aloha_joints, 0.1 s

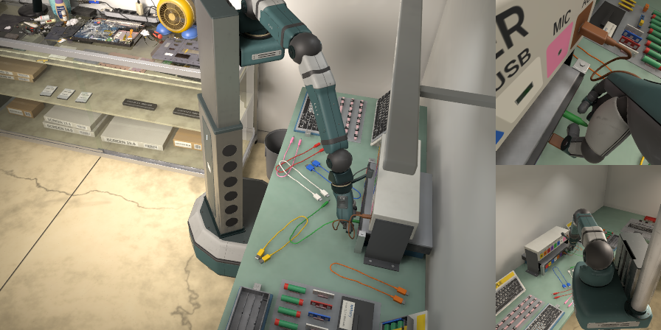R joints 85 84 56 17 48, 155 -678 55, 45 8 -89, -53 -78 -34, 11, tips 18 29 107, 18 65 107, 6 43 73. Torso joints 858. Base. Camera -498 -1495 1255, 24 68 -69, 95 -33 0
[1.483, 1.464, 0.972, 0.291, 0.846, 0.11, 0.018, 0.029, 0.107, 0.018, 0.065, 0.107, 0.006, 0.043, 0.073, 0.858, 0.000, 0.000, 0.000]

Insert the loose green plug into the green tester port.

[1.498, 1.417, 1.033, 0.278, 0.848, 0.12, 0.018, 0.029, 0.107, 0.017, 0.065, 0.108, 0.006, 0.043, 0.074, 0.858, 0.000, 0.000, 0.000]
